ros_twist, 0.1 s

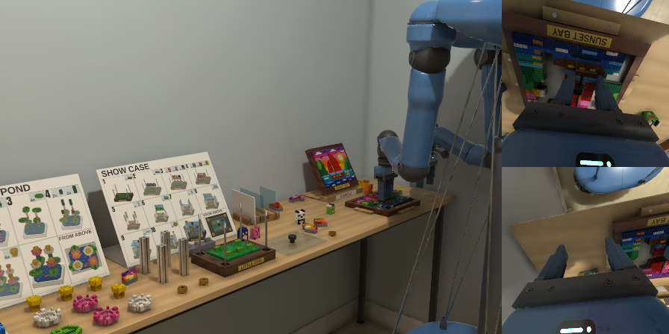R 320 -255 76, 0 0 -100, -1 100 0, 71. L 375 -51 49, 0 0 -100, -1 100 0, 39. Base. Camera -747 1731 603, 71 -67 -21, -69 -73 0

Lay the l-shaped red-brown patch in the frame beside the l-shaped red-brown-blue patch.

right_twist: {linear: {x: 0.000, y: 0.000, z: 0.000}, angular: {x: 0.00, y: 0.00, z: 0.00}}
right_gripper: {position: 0.071}
left_twist: {linear: {x: 0.001, y: -0.001, z: -0.026}, angular: {x: 0.00, y: 0.00, z: 0.00}}
left_gripper: {position: 0.031}
cmd_vel: {linear: {x: 0.000, y: 0.000}, angular: {z: 0.00}}
